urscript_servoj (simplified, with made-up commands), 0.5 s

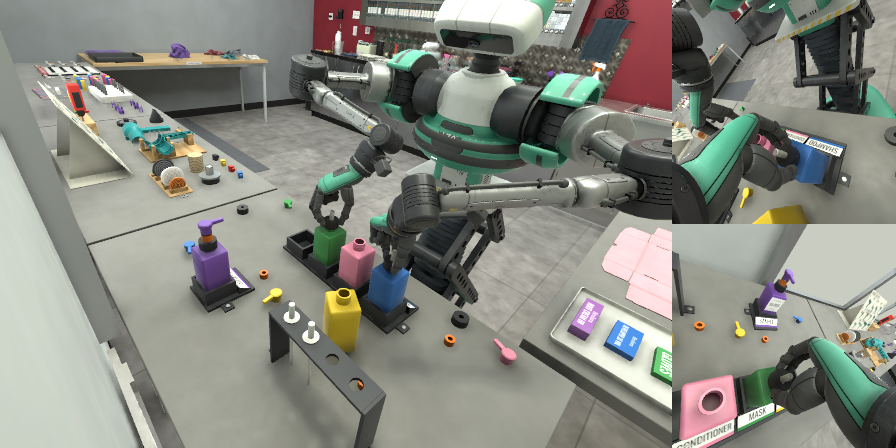R joints 100 31 -103 119 60 -102 130, 432 -80 153, 0 2 -100, 75 -66 -1, 27, tips 15 25 124, 24 67 125, 5 67 125, -10 43 56, -22 42 51. L joints 98 42 -102 90 130 -78 -92, 436 109 152, 0 -1 -100, 65 76 -1, 28, tips 15 -25 124, 23 -69 125, 6 -68 125, -10 -42 56, -22 -42 51. Torso joints 270. Base. Camera 901 392 561, -61 -59 -53, -73 68 8
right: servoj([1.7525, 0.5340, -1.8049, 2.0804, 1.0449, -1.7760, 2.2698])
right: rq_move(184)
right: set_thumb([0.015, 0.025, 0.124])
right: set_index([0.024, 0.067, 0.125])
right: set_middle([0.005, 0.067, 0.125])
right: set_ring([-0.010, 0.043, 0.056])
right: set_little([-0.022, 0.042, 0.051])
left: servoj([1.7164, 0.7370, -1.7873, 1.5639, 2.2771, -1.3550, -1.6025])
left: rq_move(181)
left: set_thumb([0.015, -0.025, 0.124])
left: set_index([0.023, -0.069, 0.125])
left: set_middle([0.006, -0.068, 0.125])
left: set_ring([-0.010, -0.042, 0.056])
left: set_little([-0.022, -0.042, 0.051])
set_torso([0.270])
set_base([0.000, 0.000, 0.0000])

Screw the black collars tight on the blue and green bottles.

right: servoj([1.9623, 0.2589, -2.0142, 1.7421, 1.6305, -1.7956, 2.8759])
right: rq_move(223)
right: set_thumb([0.019, 0.048, 0.117])
right: set_index([0.022, 0.055, 0.122])
right: set_middle([0.006, 0.055, 0.121])
right: set_ring([-0.010, 0.042, 0.056])
right: set_little([-0.021, 0.041, 0.051])
left: servoj([1.7192, 0.4888, -1.7909, 1.3642, 2.1915, -1.7603, -2.1658])
left: rq_move(221)
left: set_thumb([0.014, -0.044, 0.119])
left: set_index([0.022, -0.060, 0.123])
left: set_middle([0.005, -0.059, 0.122])
left: set_ring([-0.011, -0.042, 0.056])
left: set_little([-0.021, -0.041, 0.051])
set_torso([0.268])
set_base([0.000, 0.000, 0.0001])
